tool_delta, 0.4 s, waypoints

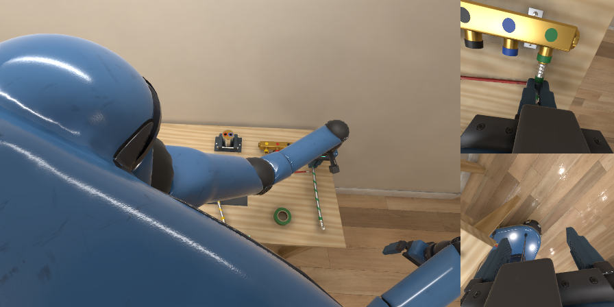R 534 758 51, 0 100 0, 75 0 -67, 94. L 332 794 410, 0 100 1, 100 0 -4, 10. Base. Head 42 60. Camera 840, 0 87 50, 100 0 0

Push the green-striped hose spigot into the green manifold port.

R500499500500500500500 L497499499499502499490 B500500500
